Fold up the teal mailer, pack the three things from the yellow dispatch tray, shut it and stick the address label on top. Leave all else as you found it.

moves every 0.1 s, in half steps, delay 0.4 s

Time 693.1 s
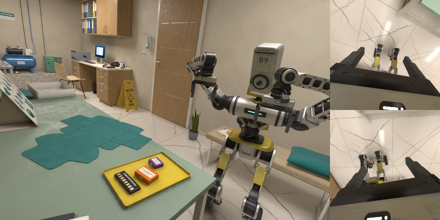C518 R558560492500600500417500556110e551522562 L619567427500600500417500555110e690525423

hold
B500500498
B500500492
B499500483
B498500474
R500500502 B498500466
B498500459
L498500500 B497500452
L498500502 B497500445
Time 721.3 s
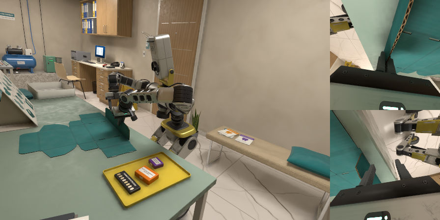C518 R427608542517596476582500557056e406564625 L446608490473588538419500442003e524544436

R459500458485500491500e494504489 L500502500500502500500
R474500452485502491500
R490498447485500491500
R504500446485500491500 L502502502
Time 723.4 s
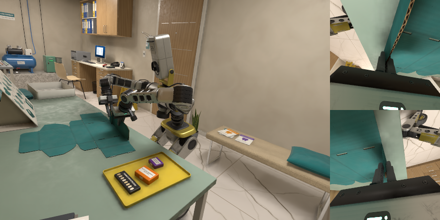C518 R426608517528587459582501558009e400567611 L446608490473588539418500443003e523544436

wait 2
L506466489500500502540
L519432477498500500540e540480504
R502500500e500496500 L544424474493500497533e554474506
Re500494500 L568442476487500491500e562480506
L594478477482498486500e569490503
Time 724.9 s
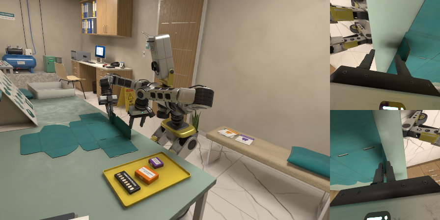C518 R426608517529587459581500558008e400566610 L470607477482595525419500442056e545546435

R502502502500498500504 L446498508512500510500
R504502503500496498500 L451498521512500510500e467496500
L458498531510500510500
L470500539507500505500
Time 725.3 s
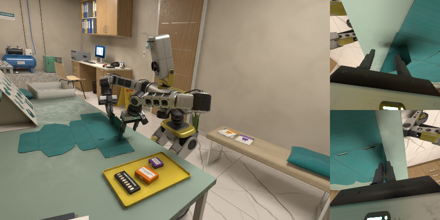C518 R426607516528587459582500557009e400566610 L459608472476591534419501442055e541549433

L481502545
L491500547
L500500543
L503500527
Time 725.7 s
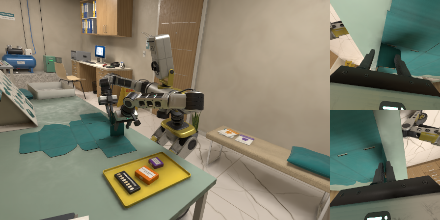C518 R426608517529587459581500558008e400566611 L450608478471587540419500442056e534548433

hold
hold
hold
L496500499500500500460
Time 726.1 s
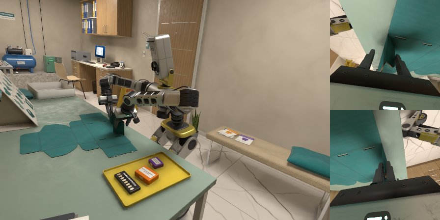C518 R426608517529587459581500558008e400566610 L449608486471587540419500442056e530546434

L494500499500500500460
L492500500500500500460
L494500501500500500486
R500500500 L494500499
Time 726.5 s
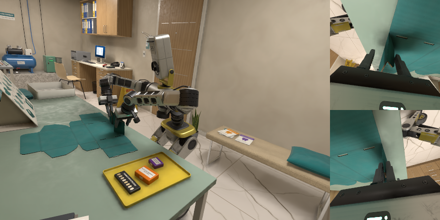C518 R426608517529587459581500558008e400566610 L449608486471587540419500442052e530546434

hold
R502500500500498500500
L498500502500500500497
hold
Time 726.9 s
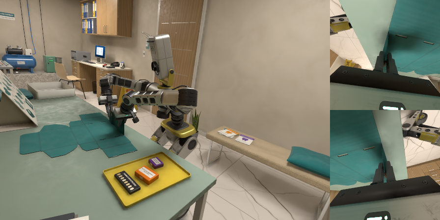C518 R426608517529587459582500558008e400566610 L448608486471587540419500441009e528546435

hold
R495500505500498500540 L503500493500502502540
R485500515500498500540 L508500479500502502540
R462500529500498500540 L517500454500500500539
R448498539500500500518 L522498437e544516492
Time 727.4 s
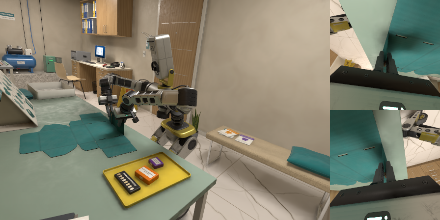C518 R426608517529587459582500558008e400566611 L448608486471587540419500441009e528546435

R455488553507500503500 L536486442495500495500
R475470558513500509500 L547468458488500490500
R486440552513500509500 L546442470487500491500
R492424543509500506500 L539424479491500494500
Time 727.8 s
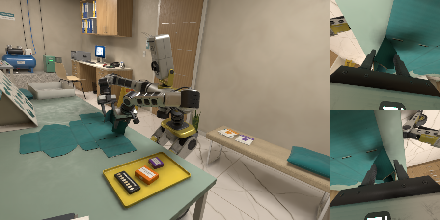C518 R420607521529587459581500558056e402567617 L450607479470587540419499441056e535549433

R495442526506500503500 L525442486495500495500
R498474512 L509474494
R500494502 L500494498
hold
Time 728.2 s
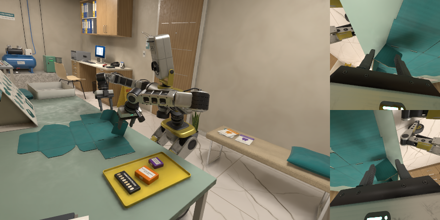C518 R415598533525591466581500558056e404563623 L459598471475590534419499441056e544547434

hold
R500500500
R496500499500494502460 L498500498498504500460
R478506490502474509460 L483504481491528502460e473492501
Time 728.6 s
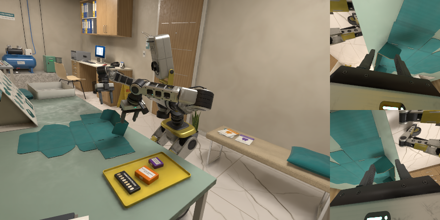C518 R414593535524591467581500558056e405562623 L462593469476591533419500441056e545546435

R457512482503450515460 L467510461485552503460e449490500
R447514478503440517480 L460514452481562503483e437494500
R445514477503438519500 L460514452481564503500e435498502
R446514475503438519500 L461512450481564503500e436502504
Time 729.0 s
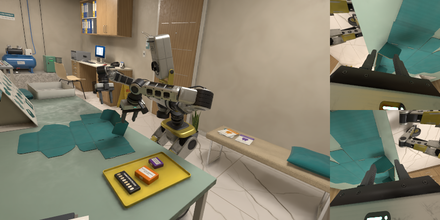C518 R412593535524592469576502565020e404562621 L460593468478592532414498449018e543545435

R444514475503438519500e491492441 L459514449481564504500e438502506
R443512477502436521500 L459514449481564504500e441502509
R445512477502436521500 L461512450481564504500e443504511
R443514477503438519500 L459512449481564504500e444506514
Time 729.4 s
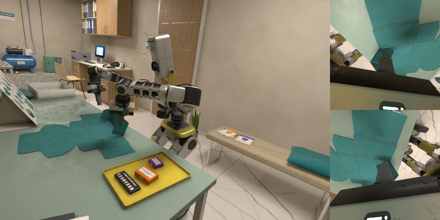C518 R401596529523596483539507592000e400561608 L452596457491596527400492494000e528545435

R443514477503438519500 L457512449481564504500
R446516475502438521500 L458514451479564504500
R450522476503440519500 L460520454481562504500
R454534477503452515500 L462532456485552503500
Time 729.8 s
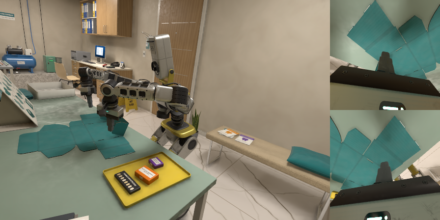C518 R388599524514599494491508599000e399560596 L443599446499599516410492542000e516546437

R455548477502468511500 L463548460487536502500
R463564479499482506500 L467564471494520501500
R473572483 L473572481
R486558487500500502500 L483560491
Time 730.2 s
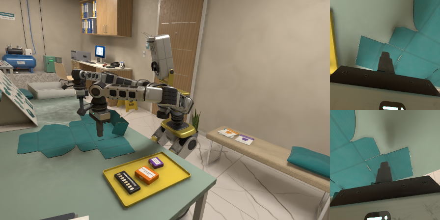C518 R377604519503600500451501587000e400562586 L434603436500600503437498578000e506549440

R497534493 L493538497
R502514498 L498516502
hold
hold
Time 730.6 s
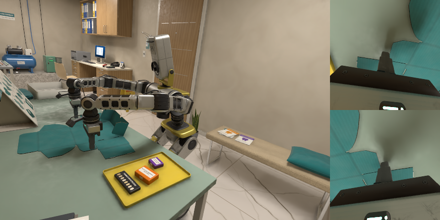C518 R371617516500600500444500583000e400568581 L428617431501600501444500583000e499557441

R500498500 L502494500
R500494500 L502488498
R500498500 L500496498
R502508500 L500508500e502498500
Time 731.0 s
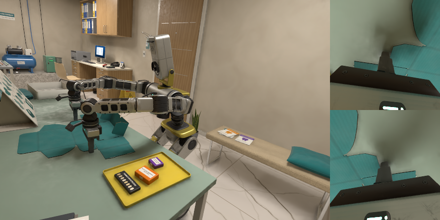C518 R371618515499600500444500583000e400568581 L428619431500600500444500583000e499557441

R500510500 L500510502e500494502
Le498496502
hold
hold
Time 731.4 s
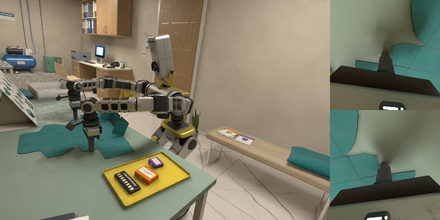C518 R371618515500600500444500583000e400568581 L428619431500600500444500583000e499557441

R498498502 L498494498
R498494502 L498488498
R498498502 L498496500
R500508500 L500510502
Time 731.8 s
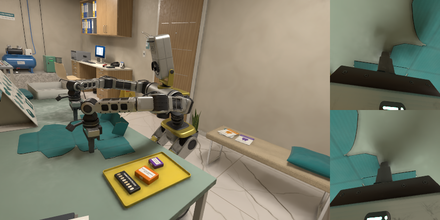C518 R371618515500600500444500583000e400568581 L428619431500600500444500583000e499556441

R500510498
L500504500
hold
hold
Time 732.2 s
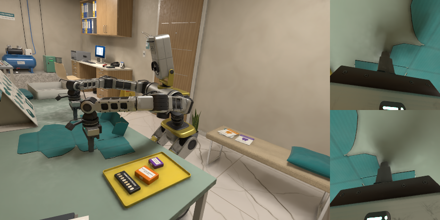C518 R371618515500600500444500583000e400568581 L428619431500600500444500583000e499556441

R505504493 L495502505
R509502487 L492502509
R509502487 L492500509
R505498493 L495496507
R505486495 L497486507
R506472491 L494472509500500502500
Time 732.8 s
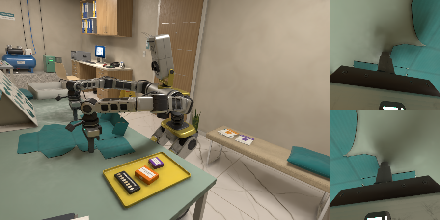C518 R371618514500600500444500583000e400568580 L428619432500600500444500583000e498557442

R509466487 L491466513
R511466486 L491466515
R514466482 L488466518
R511476484496498497500 L488476518
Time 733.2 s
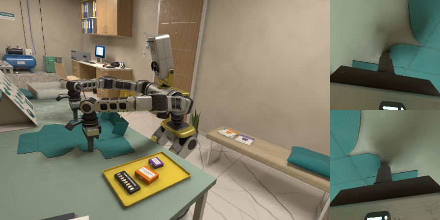C518 R372617514499600501444499583000e400567579 L427617432501600500444501583000e498555442

R497522504493498495500 L503524496507500503500
R486566522489500494500 L514566478511500506500
R492556511489500492500 L507558487513500509500
R505514493491500494500 L495516507511500508500
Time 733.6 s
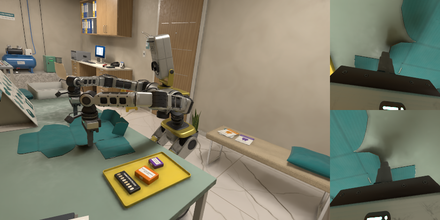C518 R373609512499600501445499583000e401564577 L426610434500600499444501583000e497552444

R514482482489500494500 L491482517509500506500
R514464480487500491500 L488464520511500508500
R520454471485498491500 L480454531514502511500
R526456462484498489500 L474458540516502511500
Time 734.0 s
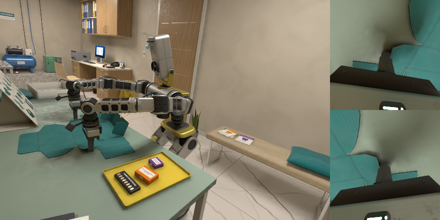C518 R372618514504600494444507583000e399569582 L427618432496600506444493582000e501558440

R534466449482500488500 L468468549517500509500
R537478444484500489500e504494478 L463478556519500510500
R534488449482500488500 L466488551518500512500e489502506
R531498455480500486500 L469500545518500514500e496506501
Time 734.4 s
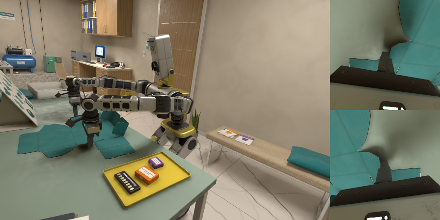C518 R374610510509599486445517582000e400567582 L425610436490599514445483581000e501556440

R528514459478500486500 L472514541520500514500
R524526462478500486500 L475528536522500514500
R518534471482500486500 L480534529520500514500
R514536478487500491500 L486536522515500509500
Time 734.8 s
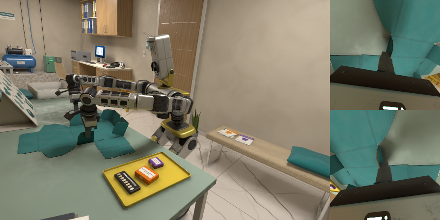C518 R382606499518595473447532578000e400568579 L417606447482595526447468578000e499557441

R511536484493500497500 L489534514507500505500
R508530489 L492530511
R505518495 L495518505500500500500
R502504498502500500500 L500506502498500498500
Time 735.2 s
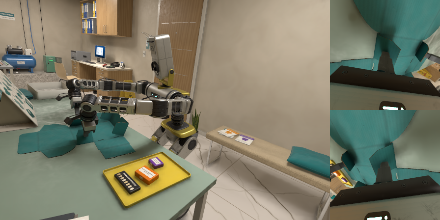C518 R387611492527588460451548573000e400575579 L412612454473588540451452573000e499563440

R497486506507500503500 L503486494493500495500
R491466513515500509500 L509466485485500491500
R483452523525500517500 L517450477477500483500
R480450531534500523500 L522450470468500478500
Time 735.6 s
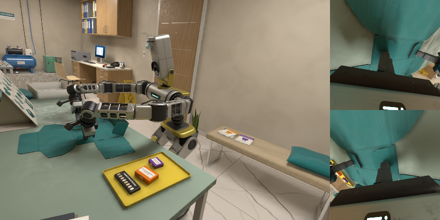C518 R388616490527587458451550572000e400577579 L411616456472587541451450572000e498565440

R472452539538500526500 L526452460462500474500
R471456543538500524500 L529456457462500472500
R483460523536498515500 L515460476473500472500
R500462500529498506500 L500464500484502475500
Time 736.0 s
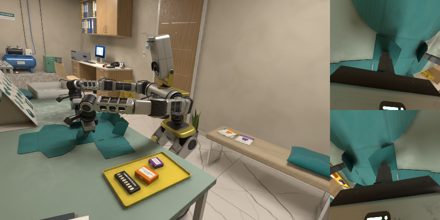C518 R386608494519594471447535578000e401567575 L414609452480594529447465577000e496557443

R505474493518500501500 L495474507491502482500
R503488496508500500500 L497488506496500491500
L500496502
R500500498502500500500
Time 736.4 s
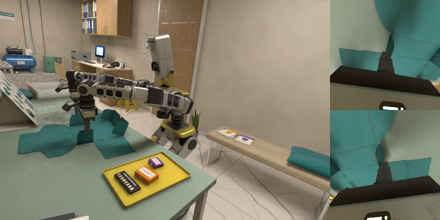C518 R381599500506600497444505583000e406558565 L418599446500600507444494582000e488550452

hold
hold
R500522488503500493540 L512510521508500489540
R501546476507500487540 L523520539514500480500
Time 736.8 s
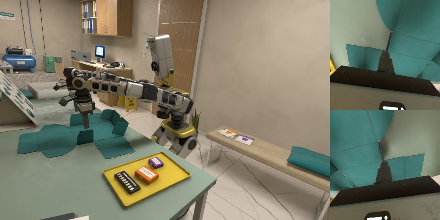C518 R382596499506600504444500583000e408557561 L417597447506600504444500583000e485549455

R501562482506500491540 L522538533511500484500
R501560494502500498511 L517546519
R500538502 L509532508e510504488
hold
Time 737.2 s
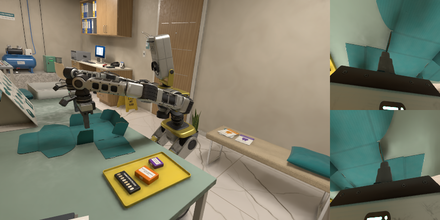C518 R382599497509599506444500583024e412559554 L419598450511599508444500583021e484551456

R500500500
L500500500
R500500498500500500460
R500500500500500500460
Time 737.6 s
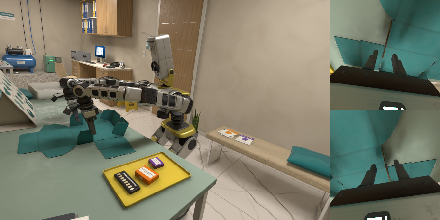C518 R382609496512599508444500583050e411564554 L422605453516598511444500583040e485552453

R500500500500500500467
hold
hold
hold
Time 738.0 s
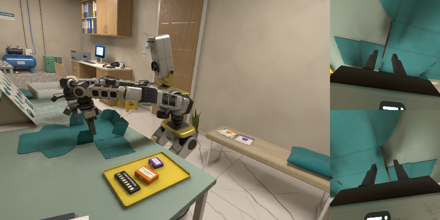C518 R382609496512599508444500583017e411564554 L422605453516598511444500583040e485552453

R500500500500500502500
R502496502494500509500
R505492505486500520500
R509490508480500529500
R511488508477500534500
